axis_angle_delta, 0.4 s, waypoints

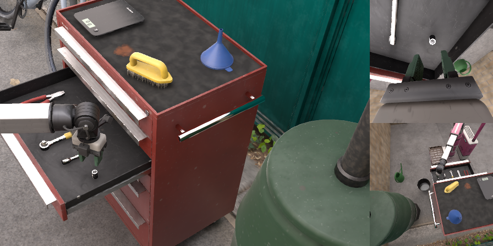R 450 789 771, 0 0 -100, 82 58 0, 42. Camera 1425 346 1971, -55 46 -70, 59 80 7

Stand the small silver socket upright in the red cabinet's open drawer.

position: 0.0 -2.0 7.0; rotation: -0.11 0.99 -0.04 0.1
